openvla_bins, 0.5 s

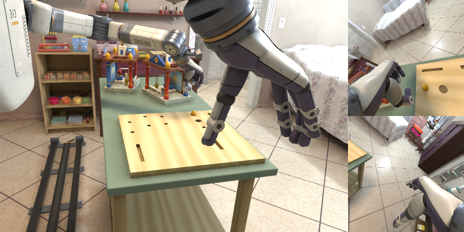R 102 23 360, -5 92 38, 96 -5 26, 96, tips 15 -12 123, 21 106 124, 4 106 125, -13 107 122, -28 104 102. L 77 -103 1119, -5 92 38, -71 24 -66, 21, tips 16 -22 106, 17 -71 107, 6 -44 74, -10 -40 66, -22 -39 59. Base. Camera 439, 5 -92 -38

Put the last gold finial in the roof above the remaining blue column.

128 128 128 128 128 128 255 128 128 128 128 128 128 128 128 128 128 128 128 128 128 128 131 181 135 127 127 129 55 128 128 128 128 128 128 128 128 128 128 128 128 128 128 128 128 128 128
